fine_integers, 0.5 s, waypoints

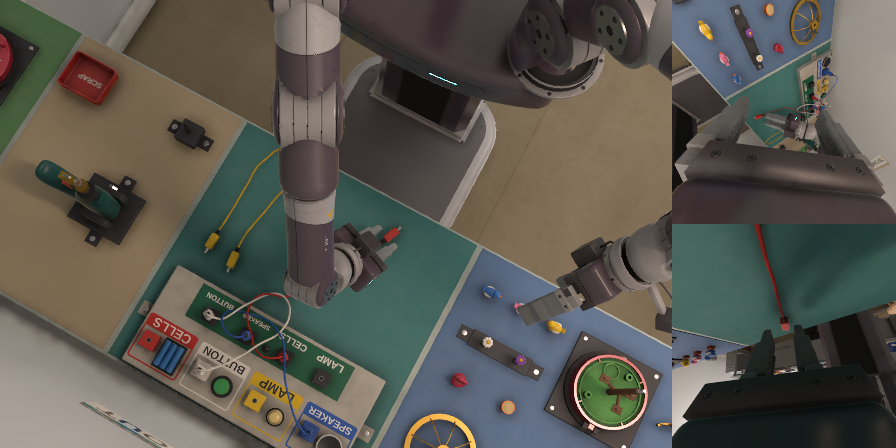R 341 95 44, -59 24 -77, -37 -93 -1, 29. L 340 346 259, 45 -36 -82, 73 -38 57, 94. Base. Camera 606 147 1385, -19 -10 -98, -48 87 1
34092,9499,4375,-27846,5264,10079,2884,33985,34630,25904,22028,12917,2870,9400,0,0,0

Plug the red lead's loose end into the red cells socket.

32142,10055,1549,-27842,5234,10068,2885,34007,34632,25890,22027,12915,2867,9400,8,0,0
